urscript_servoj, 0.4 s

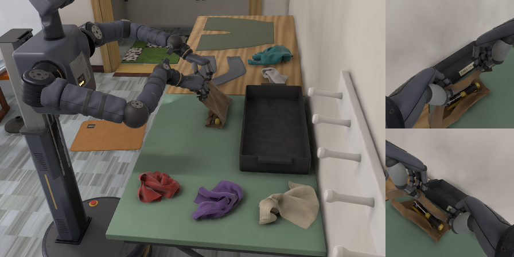R joints 71 0 -88 89 19 -70 88, 547 197 155, 23 28 -93, 93 21 30, 0, tips 17 52 119, 18 62 126, 4 54 123, -12 53 119, -28 54 109. L joints 25 75 -34 112 66 -33 26, 545 315 160, 24 -28 -93, -94 19 -30, 0, tips 17 -50 120, 20 -62 126, 4 -57 124, -12 -53 119, -28 -56 109. Torso joints 703. Base. Camera 801 -1345 1019, -16 82 -55, 99 15 -6
servoj([1.2442, -0.0031, -1.5313, 1.5574, 0.3364, -1.2140, 1.5305]) # right
rq_move(255) # right
set_thumb([0.017, 0.052, 0.119]) # right
set_index([0.018, 0.062, 0.126]) # right
set_middle([0.004, 0.054, 0.123]) # right
set_ring([-0.012, 0.053, 0.119]) # right
set_little([-0.028, 0.054, 0.109]) # right
servoj([0.4407, 1.3029, -0.5866, 1.9542, 1.1502, -0.5787, 0.4454]) # left
rq_move(255) # left
set_thumb([0.017, -0.050, 0.120]) # left
set_index([0.020, -0.062, 0.126]) # left
set_middle([0.004, -0.057, 0.124]) # left
set_ring([-0.012, -0.053, 0.119]) # left
set_little([-0.028, -0.056, 0.109]) # left
set_torso([0.703])
set_base([0.000, 0.000, 0.0000])

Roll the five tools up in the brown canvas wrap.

servoj([1.2537, -0.0029, -1.5165, 1.6139, 0.3452, -1.2729, 1.5354]) # right
set_thumb([0.017, 0.057, 0.117]) # right
set_index([0.020, 0.046, 0.121]) # right
set_middle([0.004, 0.051, 0.123]) # right
set_ring([-0.012, 0.055, 0.120]) # right
set_little([-0.028, 0.053, 0.109]) # right
servoj([0.4136, 1.3762, -0.5649, 2.0153, 1.1614, -0.5602, 0.4938]) # left
set_thumb([0.018, -0.065, 0.112]) # left
set_index([0.020, -0.043, 0.119]) # left
set_middle([0.004, -0.052, 0.122]) # left
set_ring([-0.012, -0.055, 0.120]) # left
set_base([0.000, 0.000, 0.0002])
